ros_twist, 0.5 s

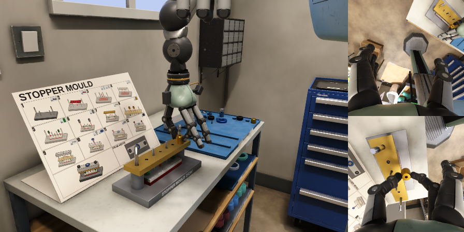R 445 -48 137, -4 2 -100, -85 53 4, 17, tips 0 -18 145, 23 80 144, 0 17 146, -23 89 140. L 372 241 446, 0 0 -100, 0 -100 0, 126, tips 0 76 145, 23 -74 147, 0 -74 147, -23 -74 147. Base. Camera 355 640 418, 15 -94 -31, -99 -15 1

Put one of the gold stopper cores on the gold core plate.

right_twist: {linear: {x: 0.124, y: 0.078, z: 0.024}, angular: {x: 0.04, y: 0.03, z: 0.17}}
right_gripper: {position: 0.002}
right_thumb: {thumb_x: 0.000, thumb_y: 0.000, thumb_z: 0.000}
right_index: {index_x: 0.000, index_y: 0.000, index_z: 0.000}
right_middle: {middle_x: 0.000, middle_y: 0.000, middle_z: 0.000}
right_ring: {ring_x: 0.000, ring_y: 0.000, ring_z: 0.000}
left_twist: {linear: {x: 0.000, y: 0.001, z: 0.000}, angular: {x: 0.00, y: 0.00, z: 0.00}}
left_gripper: {position: 0.126}
left_thumb: {thumb_x: 0.000, thumb_y: 0.000, thumb_z: 0.000}
left_index: {index_x: 0.000, index_y: 0.000, index_z: 0.000}
left_middle: {middle_x: 0.000, middle_y: 0.000, middle_z: 0.000}
left_ring: {ring_x: 0.000, ring_y: 0.000, ring_z: 0.000}
cmd_vel: {linear: {x: 0.000, y: 0.000}, angular: {z: 0.000}}
